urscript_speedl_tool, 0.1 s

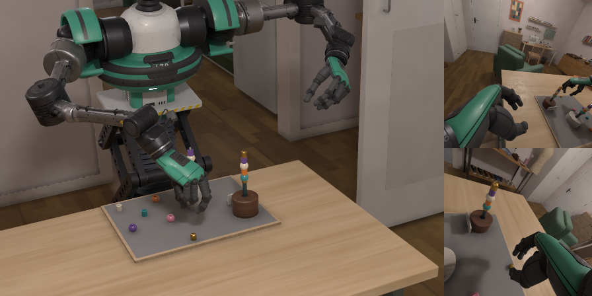R -104 798 1466, 0 100 1, 90 1 -44, 24, tips 15 27 124, 24 66 126, 7 66 126, -10 40 66, -21 39 60. L 207 683 1785, -67 64 -36, -48 -1 88, 31, tips 15 -24 125, 24 -70 125, 6 -70 125, -10 -40 66, -21 -39 60. Base. Camera 884, -2 41 91, 100 4 0

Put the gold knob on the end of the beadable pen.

speedl(in_tool([-0.053, 0.029, 0.093, 0.00, 0.00, 0.00]), a=5) # right
rq_move(191) # right
set_thumb([0.000, 0.000, 0.000]) # right
set_index([0.000, 0.000, 0.000]) # right
set_middle([0.000, 0.000, 0.000]) # right
set_ring([0.000, 0.000, 0.000]) # right
set_little([0.000, 0.000, 0.000]) # right
speedl(in_tool([0.000, 0.000, 0.000, 0.00, 0.00, 0.00]), a=5) # left
rq_move(173) # left
set_thumb([0.000, 0.000, 0.000]) # left
set_index([0.000, 0.000, 0.000]) # left
set_middle([0.000, 0.000, 0.000]) # left
set_ring([0.000, 0.000, 0.000]) # left
set_little([0.000, 0.000, 0.000]) # left
set_base([0.000, 0.000, 0.00])
